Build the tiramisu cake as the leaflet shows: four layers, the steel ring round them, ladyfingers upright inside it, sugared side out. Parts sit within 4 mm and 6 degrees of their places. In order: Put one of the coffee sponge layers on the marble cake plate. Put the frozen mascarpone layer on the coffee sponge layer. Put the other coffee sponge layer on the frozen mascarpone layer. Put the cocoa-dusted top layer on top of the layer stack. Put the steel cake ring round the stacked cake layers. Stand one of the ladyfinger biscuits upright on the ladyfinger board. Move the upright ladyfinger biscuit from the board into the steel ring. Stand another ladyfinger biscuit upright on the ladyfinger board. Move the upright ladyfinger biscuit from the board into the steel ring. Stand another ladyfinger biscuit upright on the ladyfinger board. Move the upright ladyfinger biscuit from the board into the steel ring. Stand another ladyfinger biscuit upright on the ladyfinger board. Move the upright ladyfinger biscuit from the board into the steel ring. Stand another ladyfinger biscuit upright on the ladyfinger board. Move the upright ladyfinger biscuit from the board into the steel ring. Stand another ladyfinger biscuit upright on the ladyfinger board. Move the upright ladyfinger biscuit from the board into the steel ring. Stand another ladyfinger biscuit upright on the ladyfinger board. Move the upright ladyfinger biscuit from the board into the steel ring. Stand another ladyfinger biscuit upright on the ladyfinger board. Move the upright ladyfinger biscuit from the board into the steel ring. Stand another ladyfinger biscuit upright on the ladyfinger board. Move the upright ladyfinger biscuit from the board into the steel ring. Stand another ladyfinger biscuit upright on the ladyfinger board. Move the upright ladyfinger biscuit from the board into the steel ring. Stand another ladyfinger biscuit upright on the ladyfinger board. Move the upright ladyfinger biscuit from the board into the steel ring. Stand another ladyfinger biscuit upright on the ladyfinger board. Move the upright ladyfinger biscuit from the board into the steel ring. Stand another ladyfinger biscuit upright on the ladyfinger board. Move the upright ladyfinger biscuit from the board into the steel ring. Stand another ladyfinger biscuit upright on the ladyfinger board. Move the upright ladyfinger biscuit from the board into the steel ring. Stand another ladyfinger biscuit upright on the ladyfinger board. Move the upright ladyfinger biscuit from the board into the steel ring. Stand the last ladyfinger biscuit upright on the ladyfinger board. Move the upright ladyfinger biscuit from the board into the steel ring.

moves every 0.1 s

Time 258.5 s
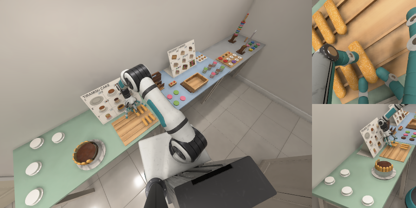C557 R450708367529588464444547569042t500473644i597469641m519523646r481523645l403469641e480580336

R485487474517493516500i497501502l503501502
R483488472519492519500
R482490471520491520500
R482492472519491521500l501500500
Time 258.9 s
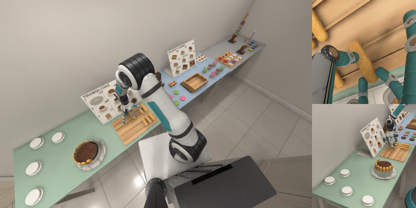C557 R442704357507599493428510569041t500473645i594470643m518522646r481523645l406470643e483559321

R482493473518491522500
R481494473518491523500
R480495473518491523500
R480496474517492524500
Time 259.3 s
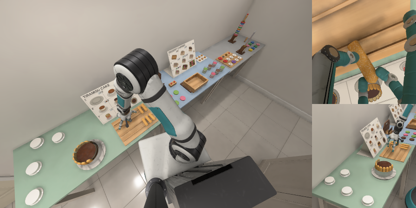C557 R432702346474595518423468555041t500473645i594470643m518522646r481523645l407470643e485550310

R479497475516492524500
R478498474515491525500
R478500476514491525500
R479503478512492524500
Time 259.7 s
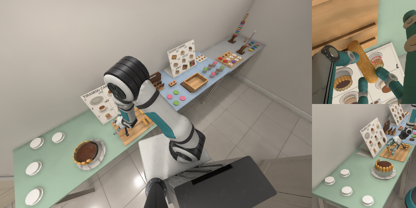C557 R422700336440573532436432535041t500474645i594470643m518522646r481523645l407470643e477555306

R483506483509494519500
R489509489506496513500
R495506495503498507500
R500502499
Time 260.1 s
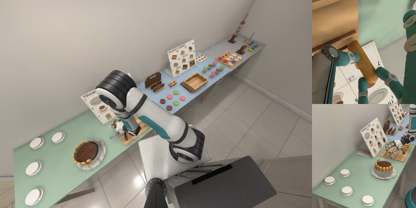C557 R416703330425556534449417524041t500473645i594470643m518522646r481523645l407470643e468566307

hold
hold
hold
hold
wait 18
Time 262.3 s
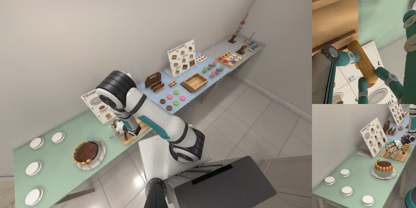C557 R416703331425556534449417524041t500473645i594470643m518522646r481523645l407470643e467566307

R500502499501500503500
R500505499501499505500
R501506499500499504500
R501505500
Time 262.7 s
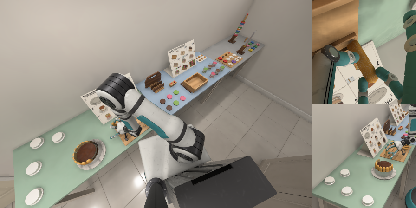C557 R415705330422552534453415523041t500473645i594470643m518522646r481523645l407470643e465570309

R501504500
R501502499
R502501499t500499500i505498497m498500500r502500500l495498497
R502501499t500496501i512496492m500503500r501502500l489496493
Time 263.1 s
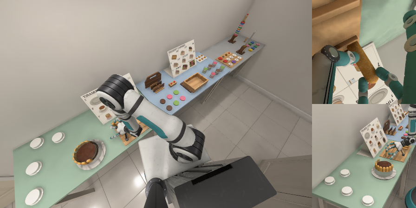C557 R415706330422552534453415523042t500473645i595469643m518523646r481523646l406469642e464572309

R502502499t500492502i513496491m502506501r498505501l483495489
R502502499t500495502i512496491m501504501r500503501l486496490
R503502499t500494501i510497492m503505501r498505501l491497492
R503502499t500495500m503504500r498504500
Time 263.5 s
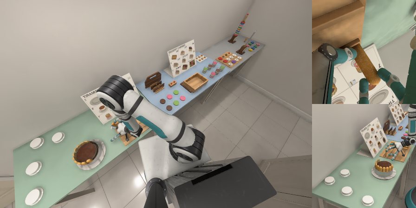C557 R416708330422552534453415523052t500466647i610464632m520528647r480528647l390464632e464573310

R502502499l496499496
R502501499l498499498
Rt500498500r499501500
Rl497499498
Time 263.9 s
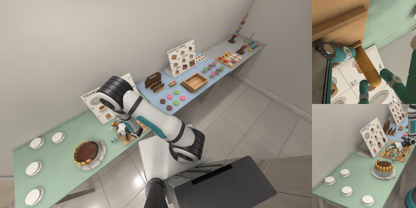C557 R416708330422552534453415523059t500464646i613464629m522531647r478530646l391464632e463574310

Rt500497501l496499496
Rl497499497
R501499499500500499500t500495501m501501500r499501500
R500496500498500495500t500493501m501502500r498502500
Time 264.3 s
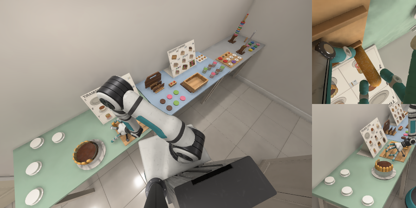C557 R417708330422553534453415523060t500464646i613464629m523531647r478531646l387463629e463574310

R499493501496500489500t500492501m501502500
R498490502493500483500t500493501
R496489502492499478500t500499500
R495488502491499476500t500502500
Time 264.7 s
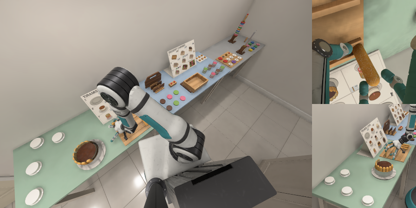C557 R416706331436572528434431530068t500456647i613464629m524533647r476533646l387463629e471560306

R495489502490500476500t500503499
R495489502490500477500
R494490503490500476500t500503500m498497500r502498500
R493492504490500475500t500506500m496495500r504495500
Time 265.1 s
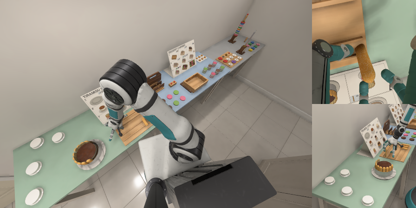C557 R414702331466593516415462537065t500459646i613464629m523532647r476532646l387463629e477553302

R492493504489500475500t500509500m494492500r506492500
R493494504490500479500t500511500m494492500r506491500
R494495503492500483500t500505500m497496500r503496500
R497497501495500489500t500505500m497495500r503496500
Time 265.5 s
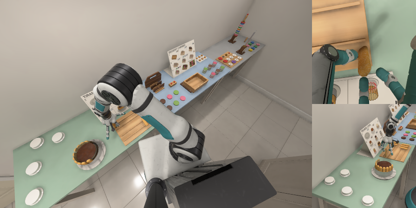C557 R411700332496600502409496540044t500470647i613464629m517524647r482524647l387463629e473558304

Rt500505500m497496500r503496500
Rm497496500r503496500
R502499500t500505500m497495500r503496500
Rt500505500m497495500r503496500
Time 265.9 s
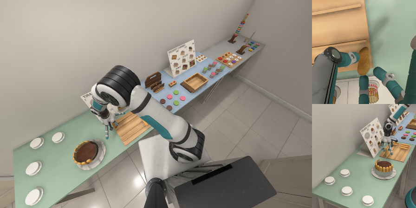C557 R411700333500600500409500540034t500475647i613464629m514520647r485520647l387463629e472560305

Rt500505500m497495500r503496500
Rt500505500m496495500r503496500
Rt500505500m496495500r503496500
Rt500505500m496495500r503496500
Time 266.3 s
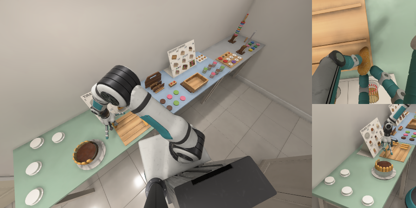C557 R411700333500600500409500540021t500482647i613464629m510514647r488516647l387463629e472560305

Rt500505500m496495500r504495500
Rt500505500m496495499r504495499
Rt500505500m496495499r504495499
Rt500502499m498498499r501498499
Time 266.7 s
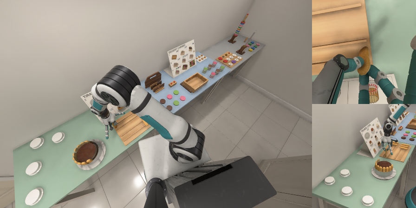C557 R411700333500600500409500540011t500486648i613464629m507510648r492512647l387463629e472560305

Rt500505497i499500501m497495497r502496498l502501502
Rt500508495i496501504m496493495r504494496l506502505
R501499499t500510494i493502506m495492494r505493495
R500492496i493502506m496493495l506502505
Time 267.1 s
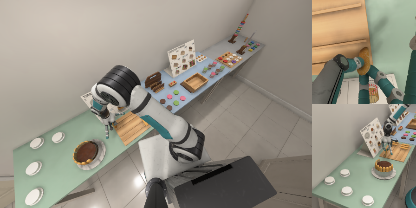C557 R411700333500600500409500540009t500487647i609465633m506509647r492511647l392465633e472560305

R498484490i494502505m495492496l506502505
R493479474500501500500i494502505l506502505
R487477455499502500500i494502505m495492495l506502504
R482476444499503500500i496501503l506502504
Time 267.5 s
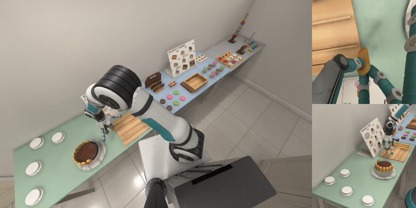C557 R407692322500600500409500542009t500487647i602467639m506509647r493511646l398467638e474555298

R481477439500503499500m496492495l506502504
R481478438500504499500r504494497l507502504
R481479438499504500500
R481482438499504500500
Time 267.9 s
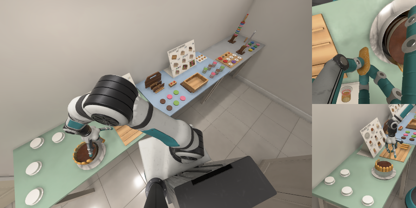C557 R399683295501600500412501547009t500487647i600467640m506509647r493510647l406469643e474552285

R481485438499504499500l504502502
R484492449499503499500
R489501465499502500500
R495503482
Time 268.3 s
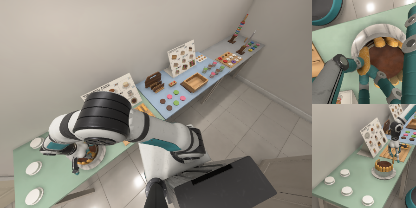C557 R392680274502600499414502551009t500487647i600467640m506509647r493510647l410471645e471554276

R499501494
hold
hold
R499502501500504501500
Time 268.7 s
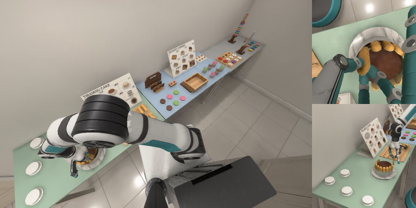C557 R391680272502600499414502551009t500487647i600467640m506509647r493510647l410471645e471554275

R497506500501508501500
R497509500
R498510500
R500512501
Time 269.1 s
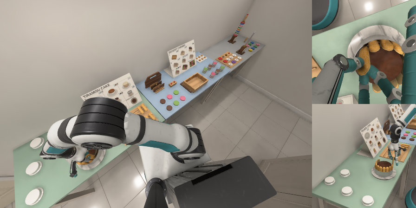C557 R389684272501600500418501557009t500487647i600467640m506509647r493510647l410471645e468557275

R500514501
R500515500500500499500t500510495m497492495r503493496l501500500
R501516500499500498500
R501516499
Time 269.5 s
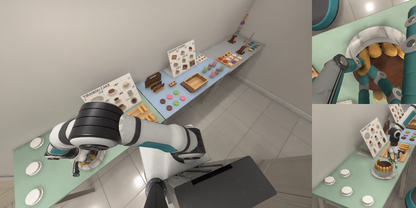C557 R389691272503600499418503557009t500487647i600467640m507509647r493510647l411471645e465561275

R501516499
R501512499
R501509500501500501500
R501506500501500502500
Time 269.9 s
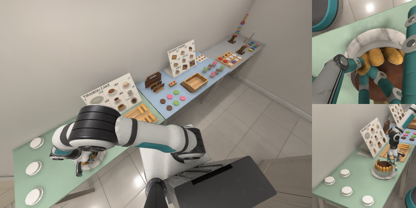C557 R389697272503600499418503557009t500487647i600467640m507509647r493510647l411471645e462564275

R501504500t500508496m498494497r502495498
R501502500t500503499m499498499r501498499
Rt500499500m500501500r500501500
hold
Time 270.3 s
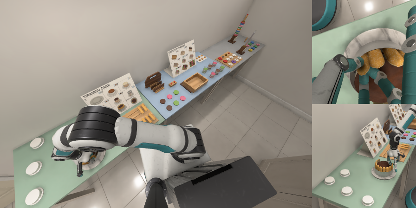C557 R389698272501600500418501557011t500486647i600467640m507510647r492511647l411471645e462565275

Rt500499500m501501500r499501500
hold
Rt500497500m502502500r498502500
Rt500493499i504499497m505506499r496505499l492497496
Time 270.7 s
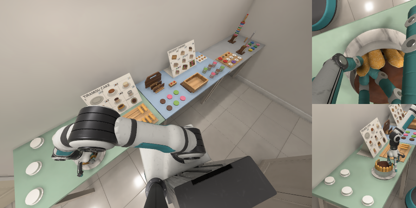C557 R389698272501600500418501557014t500484647i600467640m508511647r491512647l411471645e462565275

Rt500494499i508497493l487496493
Rt500498499r497503500l487496492
Ri506498495l487496491
Rt500501500l489496492
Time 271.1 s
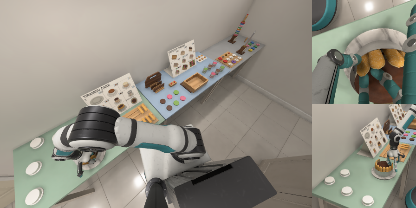C557 R389698272501600500418501557025t500479646i603466637m512516646r488516646l397466637e462565275

Ri505499496l492497493
Ri510497492l495498496
hold
R501497500t500498500i504499496m501502500r499502500
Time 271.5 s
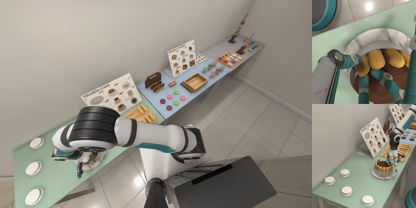C557 R389698272501600500418501557025t500480646i610464631m512517646r488516646l388463630e462565275

R501487500t500494500i502499498m503505500r497505500
R502478501t500491500m505507500r495508500
R507478505500500499500t500489500m506509500r494509500
R514485512500500497500t500490500m506509500r494509500
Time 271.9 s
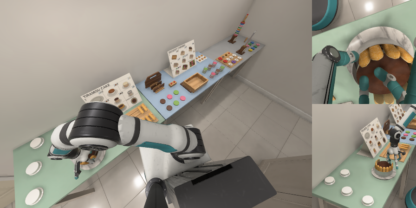C557 R390692273502600500418502557042t500471646i613463629m517523646r483523646l388463629e465560275

R525494524499500494500
R537502535499500491500
R542506541498501490500
R543507542498501489500
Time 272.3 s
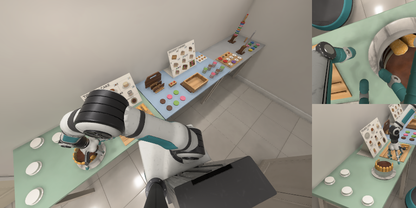C557 R404692286513599497419512557056t500464646i613463629m521529646r479529646l388463629e468557282

R543507542497502489500
R543507542496503490500
R544508542495504490500
R544508541495504490500
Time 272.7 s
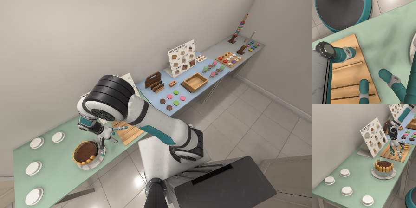C557 R423695304528596490424528559056t500464646i613463629m521529646r479529646l388463629e470557294

R542508541494505491500
R542509542493507491500
R543509542493508492500
R542509541492508493500
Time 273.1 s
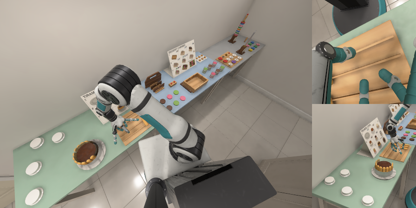C557 R442699322538590477435544562056t500464646i613463629m521529646r479529646l388463629e473561308

R542509541491508494500
R542509541491509494500
R541509540491509495500
R539509538491509497500
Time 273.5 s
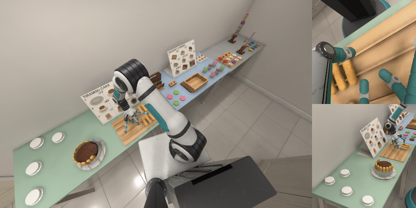C557 R460703339541582459448558563056t500464646i613463629m521529646r479529646l388463629e478568326

R531506530492507498500
R522504520495505498500
R512502509498503499500
R504500503
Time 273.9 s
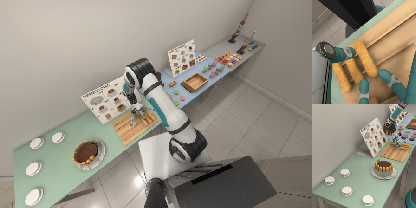C557 R469705348538577448454564561056t500464646i613463629m521529646r479529646l388463629e484574335

hold
hold
hold
hold
